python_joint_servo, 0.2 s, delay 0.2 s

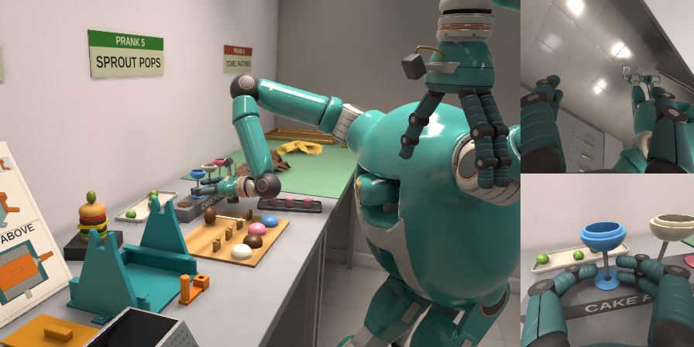R joints 128 58 -140 131 -146 112 72, 500 -377 914, 66 -73 -18, -74 -67 -2, 22, tips 0 -20 130, 12 19 130, -12 19 131. L joints 47 135 -1 100 -44 103 -70, 345 398 1166, 0 0 -100, 0 -100 0, 126, tips 0 75 145, 12 -74 147, -12 -74 147. Torso joints 403. Base. Camera 758 812 1283, -35 -90 -26, -94 35 3
right.servo_j([2.239, 1.008, -2.451, 2.295, -2.548, 1.949, 1.262])
right.gripper.move(0.022)
right.move_thumb(0.000, -0.020, 0.130)
right.move_index(0.012, 0.019, 0.130)
right.move_middle(-0.012, 0.019, 0.131)
left.servo_j([0.814, 2.355, -0.013, 1.748, -0.760, 1.798, -1.219])
left.gripper.move(0.126)
left.move_thumb(0.000, 0.075, 0.145)
left.move_index(0.012, -0.074, 0.147)
left.move_middle(-0.012, -0.074, 0.147)
torso.move(0.403)
base.move(0.000, 0.000, 0.000)

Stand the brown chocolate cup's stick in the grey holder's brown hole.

right.servo_j([2.283, 0.999, -2.358, 2.406, -2.418, 1.975, 1.268])
right.move_thumb(0.000, -0.021, 0.130)
right.move_index(0.012, 0.018, 0.130)
left.servo_j([0.810, 2.352, -0.015, 1.752, -0.762, 1.793, -1.218])
torso.move(0.405)
